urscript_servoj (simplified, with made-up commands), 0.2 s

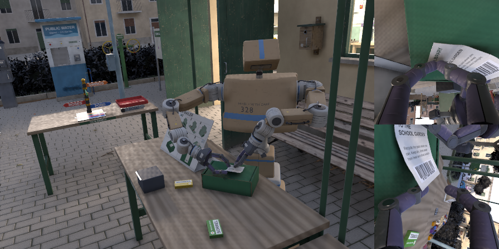R joints 84 45 -111 81 -2 37 70, 503 -129 163, 19 91 -37, 7 36 93, 24, tips 0 -21 146, 0 20 146. L joints 82 4 -83 81 -59 -5 -12, 405 -95 133, 6 -58 -81, 99 10 1, 0, tips 0 7 143, 0 -5 144. Torso joints 444. Base. Camera 1667 73 800, -90 -29 -33, -28 96 -8
right: servoj([1.4734, 0.7795, -1.9355, 1.4194, -0.0370, 0.6382, 1.2233])
right: rq_move(206)
right: set_thumb([0.000, -0.021, 0.146])
right: set_index([0.000, 0.020, 0.146])
left: servoj([1.4334, 0.0651, -1.4465, 1.4224, -1.0316, -0.0919, -0.2091])
left: rq_move(255)
left: set_thumb([0.000, 0.007, 0.143])
left: set_index([0.000, -0.005, 0.144])
set_torso([0.444])
set_base([0.000, 0.000, 0.0000])

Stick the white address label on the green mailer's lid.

right: servoj([1.4635, 0.7243, -1.9185, 1.2914, -0.0438, 0.7112, 1.2321])
right: set_thumb([0.000, -0.020, 0.146])
right: set_index([0.000, 0.021, 0.146])
left: servoj([1.4244, 0.0580, -1.4570, 1.4081, -1.0311, -0.0907, -0.2166])
left: set_thumb([0.000, 0.006, 0.144])
left: set_index([0.000, -0.003, 0.144])
set_base([0.000, 0.000, -0.0002])
